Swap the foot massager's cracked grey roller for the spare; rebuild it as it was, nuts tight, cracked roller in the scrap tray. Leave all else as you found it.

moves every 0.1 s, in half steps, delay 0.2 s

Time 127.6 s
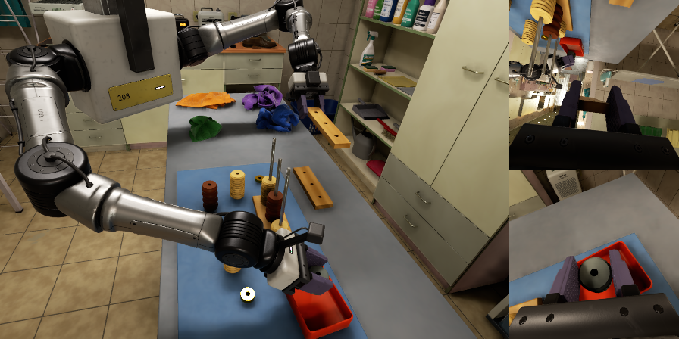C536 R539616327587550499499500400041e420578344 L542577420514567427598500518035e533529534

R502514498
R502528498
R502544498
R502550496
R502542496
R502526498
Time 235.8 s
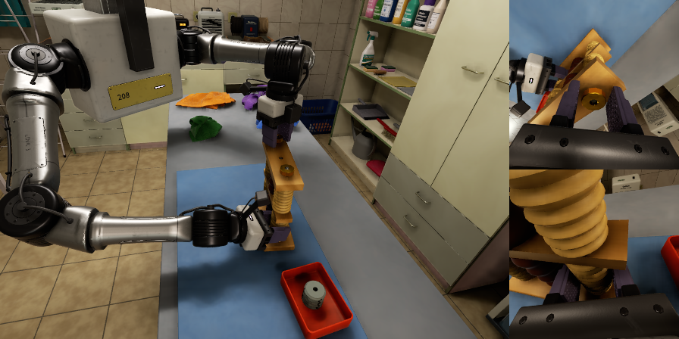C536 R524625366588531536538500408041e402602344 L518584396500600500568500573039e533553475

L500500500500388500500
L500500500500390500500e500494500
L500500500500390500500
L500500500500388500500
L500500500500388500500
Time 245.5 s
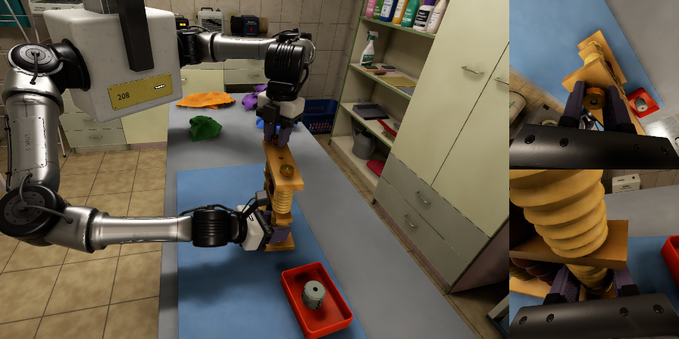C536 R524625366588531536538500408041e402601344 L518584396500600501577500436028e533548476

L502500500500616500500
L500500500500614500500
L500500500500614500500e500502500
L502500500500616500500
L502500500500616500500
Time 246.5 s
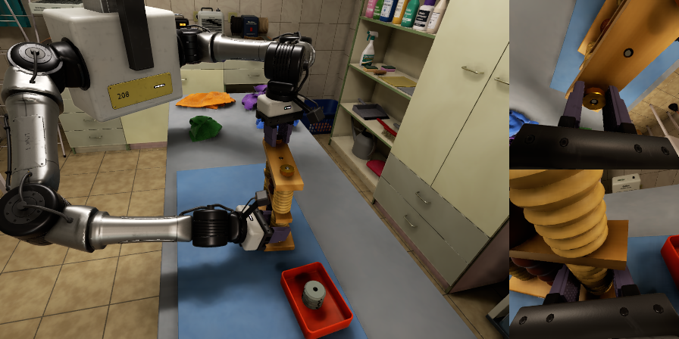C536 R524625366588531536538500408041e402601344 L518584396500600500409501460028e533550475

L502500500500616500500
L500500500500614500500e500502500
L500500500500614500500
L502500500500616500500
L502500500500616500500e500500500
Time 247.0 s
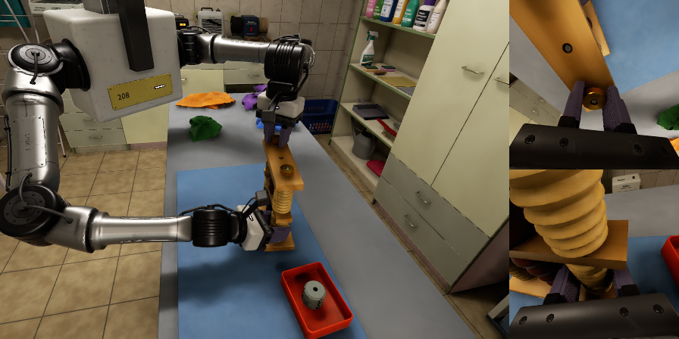C536 R524625366588531536538500408041e402601344 L518584396500600500418500557028e533552475

L500500500500616500500
L502500500500616500500
L502500500500614500500
L502500500500614500500e500496502
L500500500500616500500
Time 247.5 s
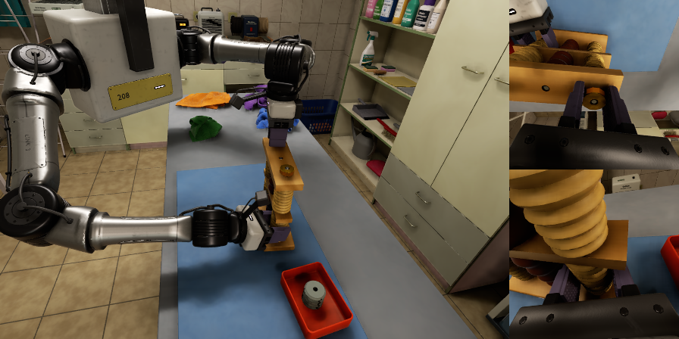C536 R524625366588531536538500408041e402602344 L518584396500600500508500600028e533552475

L502500500500616500500
L502500500500614500500
L502500500500614500500
L500500500500608498511e500498500
L500500500500572498500
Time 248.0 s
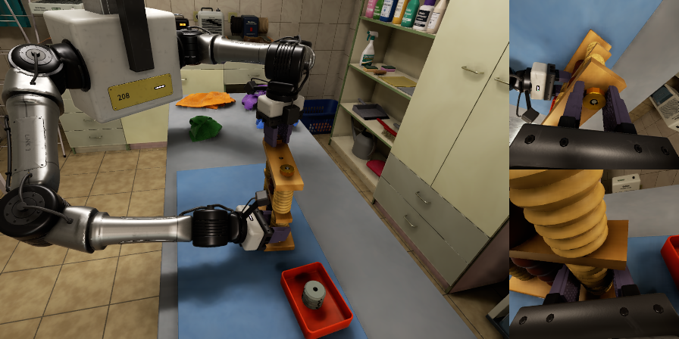C536 R524625366588531536538500408041e402601344 L518584396500600500589500545028e533553475

L502500500500532500500
hold
hold
hold
hold
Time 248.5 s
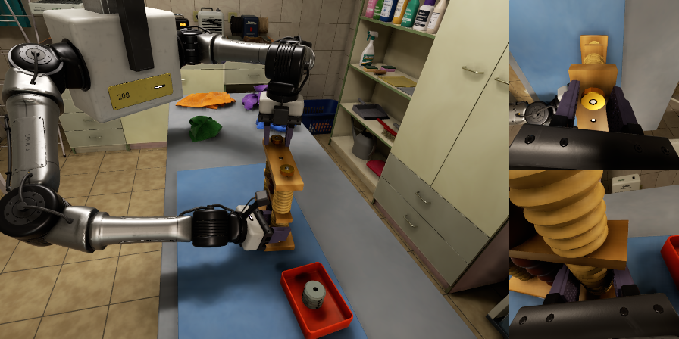C536 R524625366588531536538500408041e402601344 L518585396500600500600500493039e533553475

hold
L500500500500454500500
L500500500500408500500
L500500500500386500500e500498500
L500500500500386500500
L500500500500384500500e500492502
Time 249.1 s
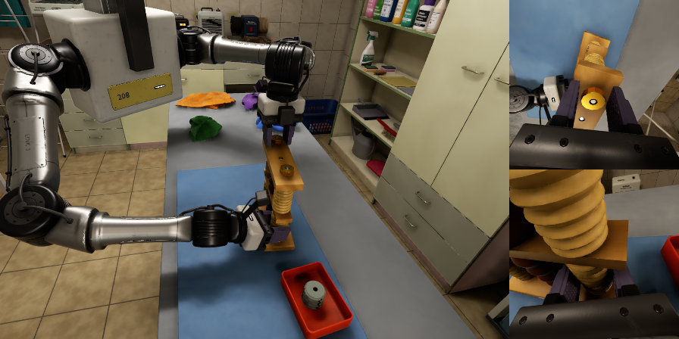C536 R524625366588531536538500408041e402602344 L518585396500600500594500534039e533553475

L500500500500384500500
L500500500500384500500
L500500500500384500500
L500500502502384500500e500496502
L500500500502384500500
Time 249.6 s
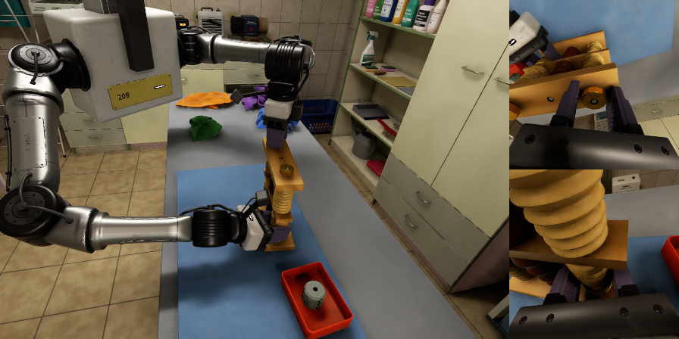C536 R524625366588531536538500408041e402602344 L518585396500600500519500598039e533552475

L500500500500384500500
L500500500500386500500e500496502
L500500500500386500500
L500500500500384500500
L500500500500384500500e500494502
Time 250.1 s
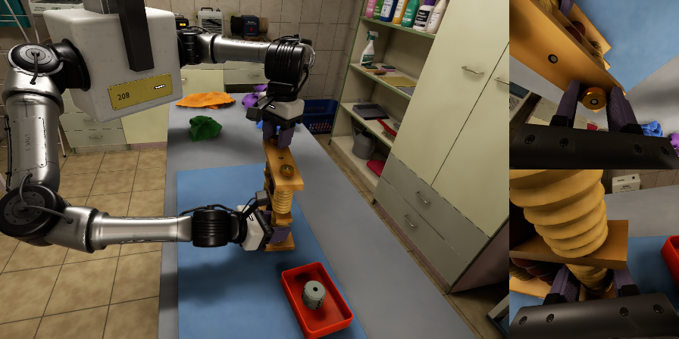C536 R524625366588531536538500408041e402602344 L518585396500600501425500566039e533552475

L500500500500384500500
L500498500500384500500
L500500500500384500500
L500500500500386500500e500494502
L500500500500384500500
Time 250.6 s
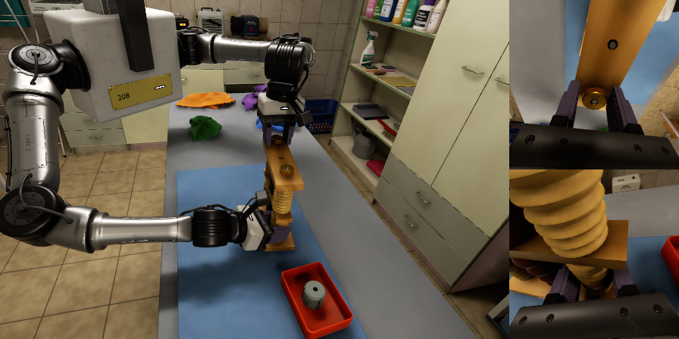C536 R524625366588531536538500408041e402602344 L518584396500600500405500469039e533551475

L500500500500384500500
L500500500500386500500
L500500500500384500500e500492502
L500500500500384500500
L500500500500384500500
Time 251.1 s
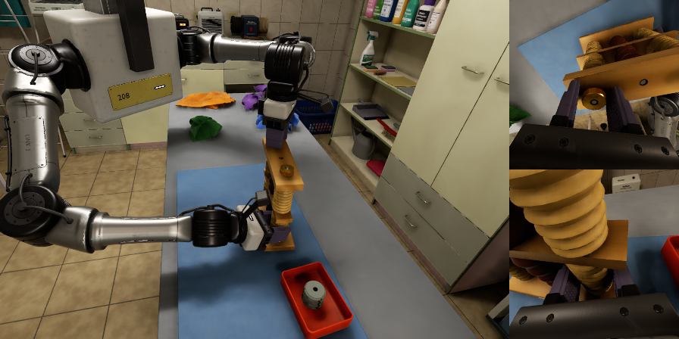C536 R524625366588531536538500408041e402602344 L518585396500600500478500403039e533550475

L500500500500384500500
L500500500500384500500e500494504
L500500500500392500461
L500500500500432500500
L500500500
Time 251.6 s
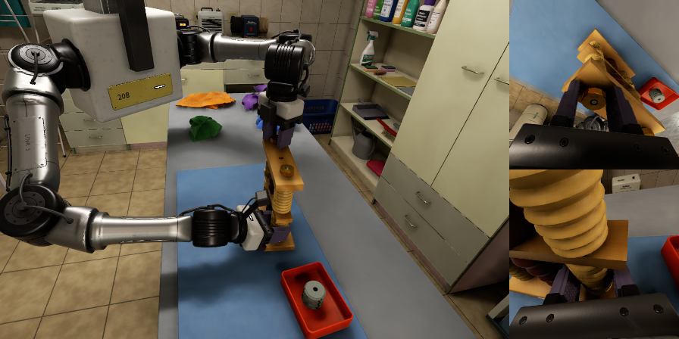C536 R524625366588531536538500408041e402601344 L518585396500600500572500431039e533549476

hold
L500500500500510500500
L500500500500546500500
L500500500500584500500e500500500
L500500500500606500500
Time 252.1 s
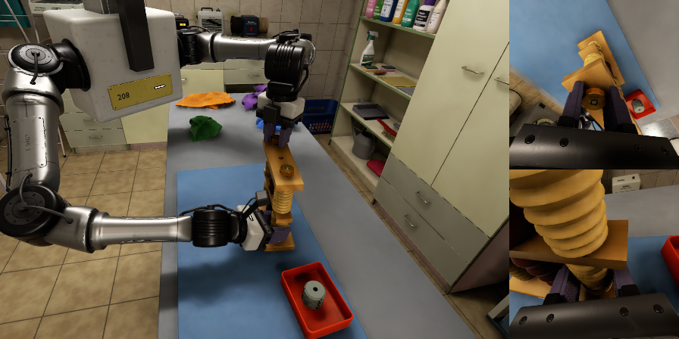C536 R524625366588531536538500408041e402602344 L518585396500600500582500442029e533548476

L500500500500614500500
L500500500500616500500
L500500500500616500500e500502500
L500500500500616500500
L500500500500614500500
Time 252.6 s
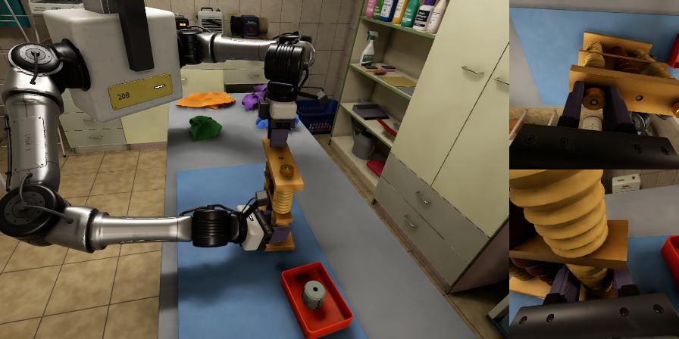C536 R524625366588531536538500408041e402601344 L518585396500600500509500400029e533550475

L500500500500614500500
L500500500500614500500e500502500
L500500500500616500500
L500500500500616500500
L500500500500616500500e500498500
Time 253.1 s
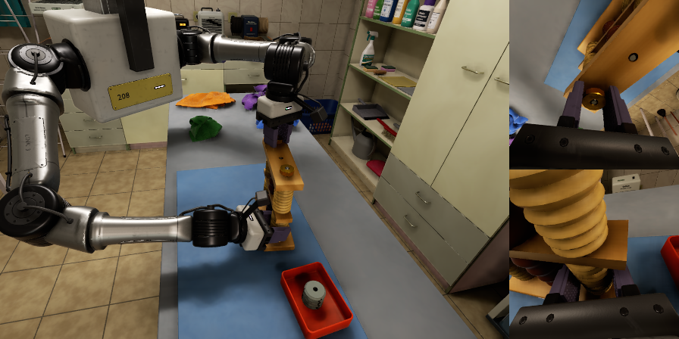C536 R524625366588531536538500408041e402602344 L518585396501600500414501449029e533551475

L500500500500616500500
L502500500500614500500
L502500500500614500500
L502500500500616500500
L500500500500616500500e500502500
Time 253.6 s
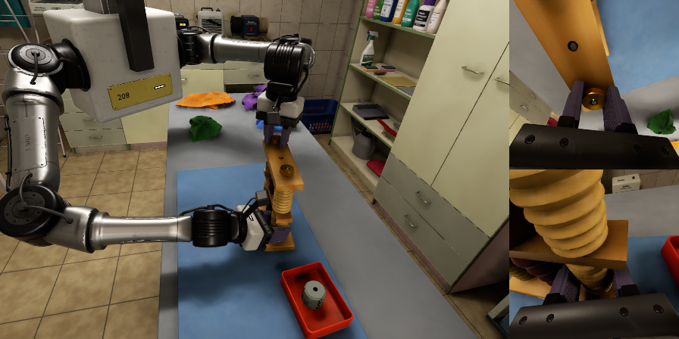C536 R524625366588531536538500408041e402602344 L518585396500600500412500548029e533551475

L500500500500614500500
L502500500500614500500
L502500500500614500500e500498500
L502500500500616500500
L502500500500616500500
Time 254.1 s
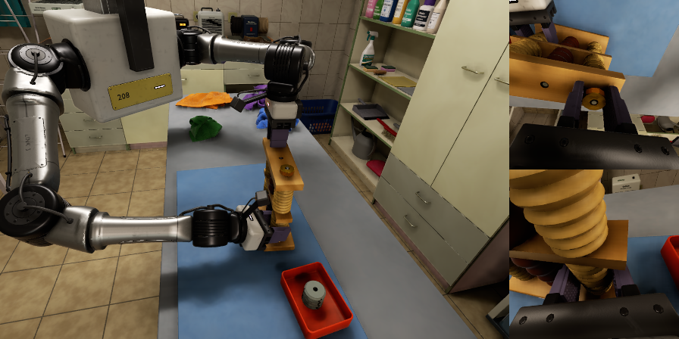C536 R524625366588531536538500408041e402601344 L518585396500600500497500600029e533553475

L502500500500616500500
L500500500500616500500e500496502
L500500500500614500500
L502500500500614500500
L502500500500608500510
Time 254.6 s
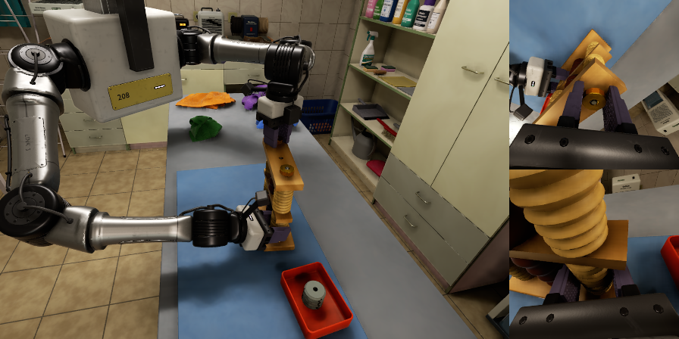C536 R524625366588531536538500408041e402602344 L518585396500600500584500554029e533553475

L502500500500572500500
L500500500500532500500
L500500500
hold
hold
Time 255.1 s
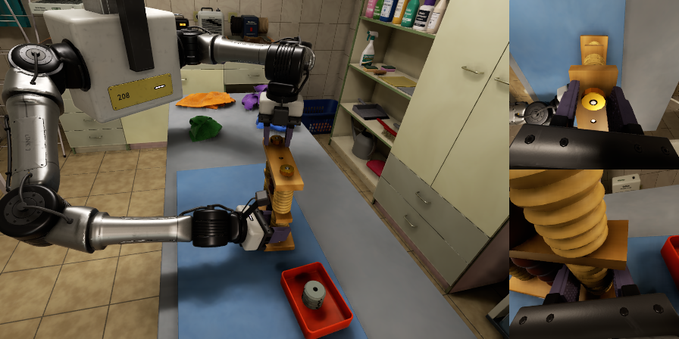C536 R524625366588531536538500408041e402602344 L518585396500600500600500493039e533553475

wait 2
L500500500500454500500
L500500500500410500500e500494500
L500500500500388500500
L500498500500386500500
L500500500500388500500
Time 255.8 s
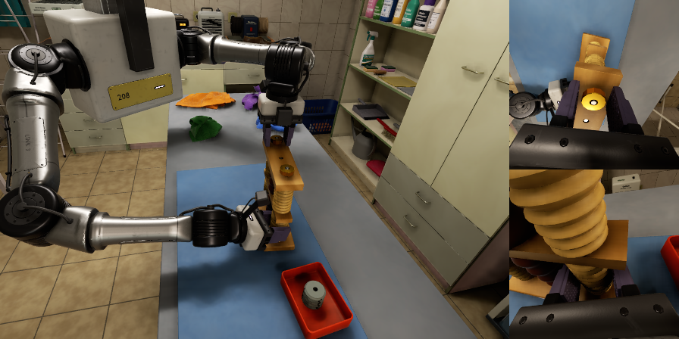C536 R524625366588531536538500408041e402602344 L518585396500600500597500524039e533553475

L500500500500388500500e500494500
L500500500502386500500
L500500500502386500500
L500502500500386500500
L500500500500388500500e500494502
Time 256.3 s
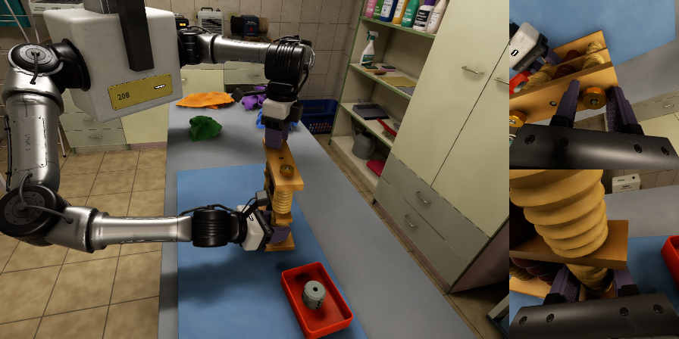C536 R524625366588531536538500408041e402601344 L518585396500600500531500595039e533552475

L500500502500388500500
L500500500500386500500
L500500500500386500500
L500500500500386500500e500494500
L500500500500388500500
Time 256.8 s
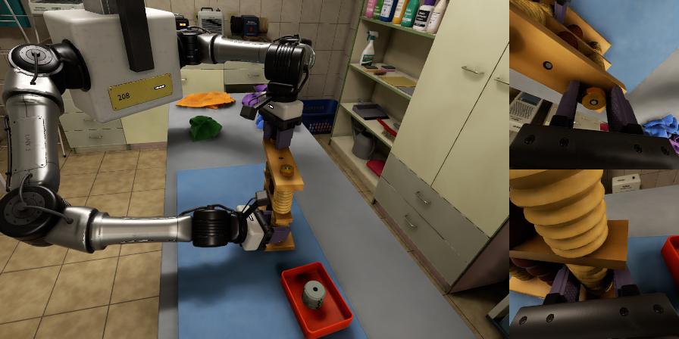C536 R524625366588531536538500408041e402602344 L518585396500600500444500583039e533552475

L500498500500386500500
L500500500500386500500
L500500500500386500500e500494502
L500500500500386500500
L502498500500386500500
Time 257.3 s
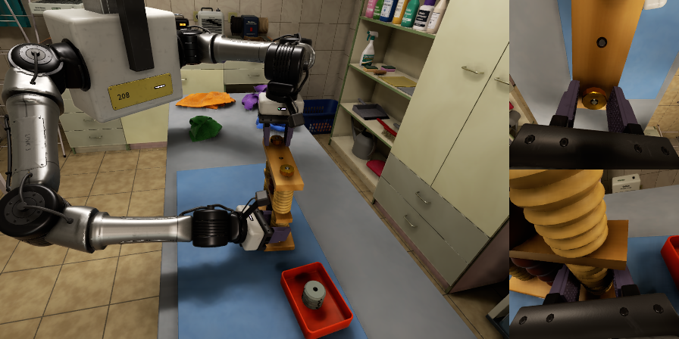C536 R524625366588531536538500408041e402602344 L518585396500600500401500485039e533551475

L500500500500388500500
L500500500500388500500e500494502
L500500500500386500500
L500500500500386500500
L500502500500388502500e500494502
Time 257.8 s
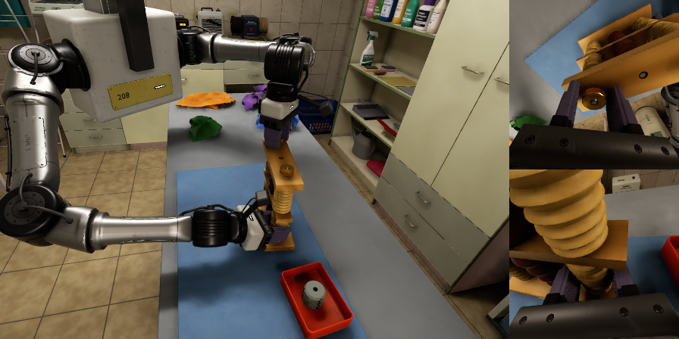C536 R524625366588531536538500408041e402601344 L518585396501600500460500408039e533550476

L500500500500388500500
L500498500500386500500
L500500500500394500461
L500500500500432500500
hold
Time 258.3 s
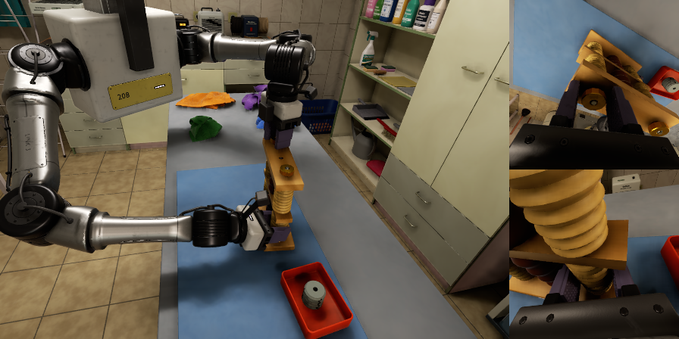C536 R524625366588531536538500408041e402601344 L518585396500600500557500418039e533549476

L500500500500500500500
L500500500500510500500
L500500500500544500500e500496504
L500500500500580500500
L500500500500602500500
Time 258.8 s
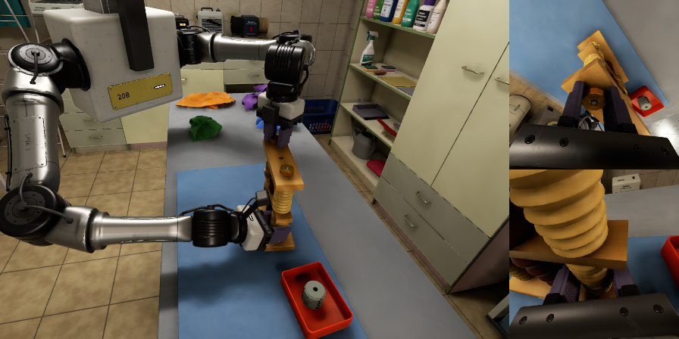C536 R524625366588531536538500408041e402601344 L518585396500600500577500436029e533549476

L500500500500606500500
L500500500500608500500e500502500
L500500500500608500500
L500500500500610500500
L500500500500610500500
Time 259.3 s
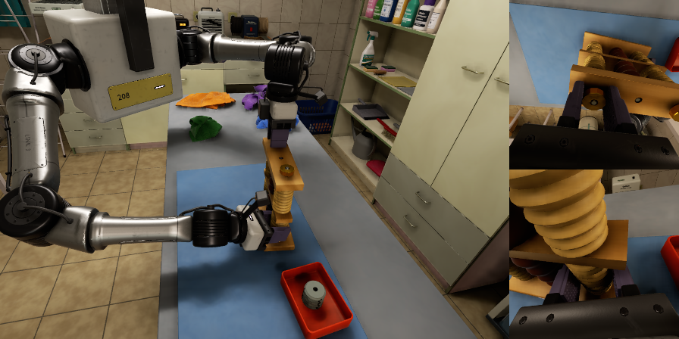C536 R524625366588531536538500408041e402602344 L518585396500600500513500401029e533550476

L500500500500610500500e500500500
L500500500500608500500
L500500502500608500500
L500500502500608500500
L500500502500608500500e500498498
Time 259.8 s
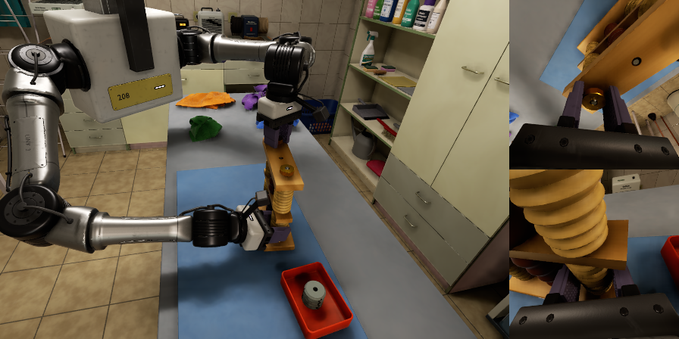C536 R524625366588531536538500408041e402602344 L518585396501600500419500441029e533550475

L500500502500610500500
L500500502500608500500
L500500502500610500500
L500500502500608500500
L502500502500608500500e500498498
